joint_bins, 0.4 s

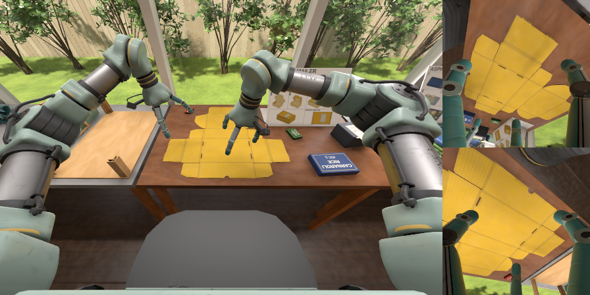R joints 96 26 -84 100 -118 105 127, 503 -53 909, 7 17 -98, -8 98 16, 127, tips 0 -72 147, 62 36 147, -62 36 147. L joints 87 34 -65 76 -133 127 58, 586 194 929, 2 -24 -97, 50 84 -20, 142, tips 0 82 147, 71 -41 147, -71 -41 147. Torso joints 240. Base. Head 0 46. Camera 107 1 1276, 69 0 -72, 0 -100 0

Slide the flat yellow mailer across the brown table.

119 144 132 80 142 108 63 207 128 131 128 123 125 128 133 125 128 123 90 124 82 123 107 128 255 128 128 128 128 128 128 128 128 128 128 128 128 128 128 128
